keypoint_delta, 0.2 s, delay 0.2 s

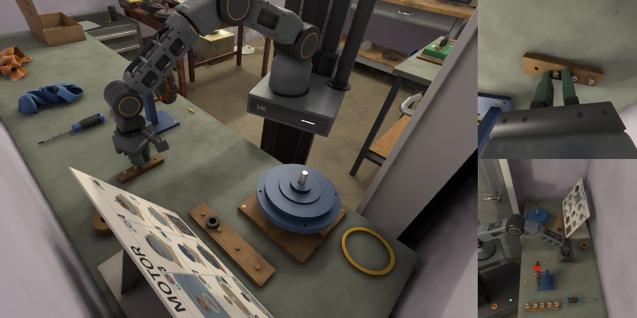R -249 515 537, 0 100 0, -35 0 -94, 18. Base. Camera 547, 4 68 73, 100 -5 0

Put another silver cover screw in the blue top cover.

R500500500494500483506500517 B500500500
